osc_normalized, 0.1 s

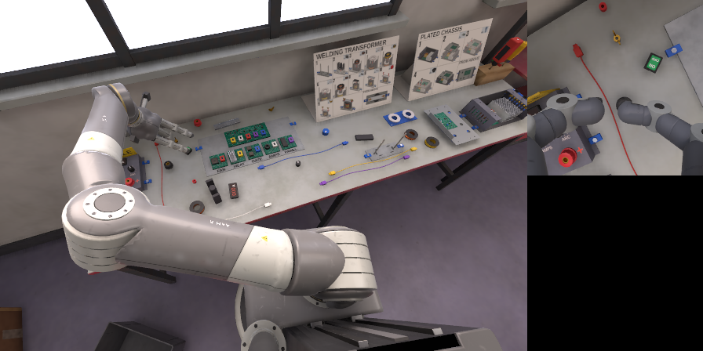R 614 471 172, 38 1 -92, -31 -94 -14, 12, tips 0 -22 156, 30 122 160, 0 13 156, -30 122 160. Base. Camera 6 148 853, 49 -7 -87, -13 -99 0

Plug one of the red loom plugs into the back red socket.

[0.061, 0.053, -0.025, -0.039, -0.067, 0.082, 0.69, 0.000, 0.000, 0.000, 0.000, 0.000, 0.000, 0.000, 0.000, 0.000, 0.000, 0.000, 0.000, 0.000, 0.000, 0.000]
